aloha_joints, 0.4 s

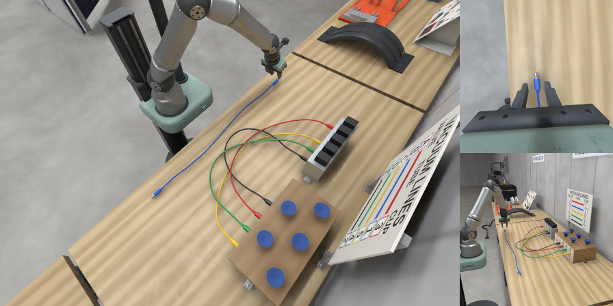R joints -24 29 33 112 -5 25 -35, 336 447 61, 0 38 -93, 100 1 0, 34. Torso joints 482. Base. Camera 793 -344 822, -37 34 -86, 74 67 -6
[-0.416, 0.515, 0.584, 1.957, -0.087, 0.437, -0.607, 0.30, 0.482, 0.000, 0.000, 0.000]

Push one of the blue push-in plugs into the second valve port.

[-0.454, 0.587, 0.537, 1.976, -0.123, 0.346, -0.596, 0.30, 0.482, 0.000, 0.000, 0.000]
